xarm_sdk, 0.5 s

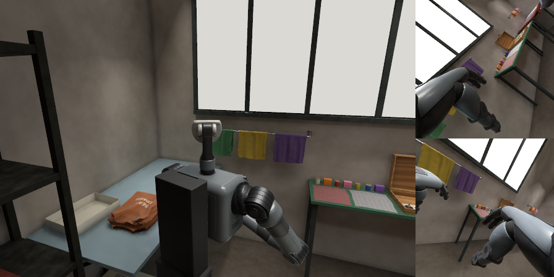R 460 -21 975, 50 9 -86, 82 -35 45, 74, tips 16 1 124, 28 92 125, 6 92 125, -17 93 121. L 607 147 959, 58 -2 -81, -72 44 -53, 90, tips 17 7 124, 28 -100 125, 6 -100 125, -17 -101 121. Base. Camera -655 -545 1680, 77 59 -26, 61 -79 -1
right.set_servo_cartesian([459.7, -20.7, 975.1, 152.5, -14.3, 74.4])
right.set_gripper_position(657)
right.move_thumb(16.4, 1.3, 123.8)
right.move_index(27.7, 92.1, 125.0)
right.move_middle(5.6, 92.1, 124.6)
right.move_ring(-16.7, 92.6, 121.1)
left.set_servo_cartesian([606.7, 146.6, 959.3, -146.9, 13.9, -112.4])
left.set_gripper_position(797)
left.move_thumb(16.9, 6.6, 123.7)
left.move_index(28.4, -99.8, 124.8)
left.move_middle(5.6, -100.0, 124.6)
left.move_ring(-17.4, -100.6, 121.4)
base.move(0.0, 0.0, 0.0)

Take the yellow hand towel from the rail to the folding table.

right.set_servo_cartesian([460.9, -19.9, 975.7, 152.5, -14.2, 74.4])
right.set_gripper_position(656)
right.move_thumb(16.6, 1.4, 123.8)
right.move_index(27.5, 91.8, 125.0)
right.move_middle(5.6, 92.3, 124.6)
right.move_ring(-16.5, 92.0, 121.0)
left.set_servo_cartesian([607.2, 146.8, 958.8, -146.9, 13.8, -112.4])
left.set_gripper_position(794)
left.move_thumb(17.1, 6.1, 124.0)
left.move_index(28.2, -100.0, 124.8)
left.move_middle(5.6, -100.3, 124.3)
left.move_ring(-17.6, -100.9, 121.4)
base.move(60.0, 0.1, 0.1)
